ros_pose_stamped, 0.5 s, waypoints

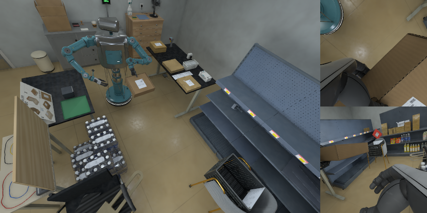R 443 -141 931, -31 75 -59, 92 38 0, 45, tips 15 17 125, 21 77 126, 4 77 125. L 474 228 1001, 94 25 -21, 20 5 98, 61, tips 15 -11 125, 21 -87 125, 4 -87 125. Base. Camera 1732 -13 2104, -55 29 -78, 28 95 16
right_pose: {position: {x: 0.4428, y: -0.1408, z: 0.9311}, orientation: {x: -0.497, y: -0.740, z: -0.251, w: 0.378}}
right_gripper: {position: 0.0449}
right_thumb: {thumb_x: 0.0148, thumb_y: 0.0171, thumb_z: 0.1247}
right_index: {index_x: 0.0211, index_y: 0.0769, index_z: 0.1255}
right_middle: {middle_x: 0.0041, middle_y: 0.0770, middle_z: 0.1250}
left_pose: {position: {x: 0.4743, y: 0.2281, z: 1.0006}, orientation: {x: 0.472, y: 0.617, z: 0.500, w: 0.383}}
left_gripper: {position: 0.0607}
left_thumb: {thumb_x: 0.0152, thumb_y: -0.0113, thumb_z: 0.1247}
left_index: {index_x: 0.0207, index_y: -0.0867, index_z: 0.1251}
left_middle: {middle_x: 0.0035, middle_y: -0.0874, middle_z: 0.1254}
base: {forward: 0.0000, left: 0.0000, turn_left: 0.000}

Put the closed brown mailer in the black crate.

right_pose: {position: {x: 0.4428, y: -0.1411, z: 0.9315}, orientation: {x: -0.497, y: -0.739, z: -0.252, w: 0.378}}
right_gripper: {position: 0.0445}
right_thumb: {thumb_x: 0.0149, thumb_y: 0.0171, thumb_z: 0.1247}
right_index: {index_x: 0.0216, index_y: 0.0768, index_z: 0.1250}
right_middle: {middle_x: 0.0041, middle_y: 0.0771, middle_z: 0.1250}
left_pose: {position: {x: 0.4742, y: 0.2278, z: 1.0015}, orientation: {x: 0.471, y: 0.615, z: 0.502, w: 0.384}}
left_gripper: {position: 0.0455}
left_thumb: {thumb_x: 0.0175, thumb_y: -0.0433, thumb_z: 0.1185}
left_index: {index_x: 0.0205, index_y: -0.0636, index_z: 0.1224}
left_middle: {middle_x: 0.0041, middle_y: -0.0774, middle_z: 0.1243}
base: {forward: 0.0000, left: 0.0000, turn_left: 0.131}
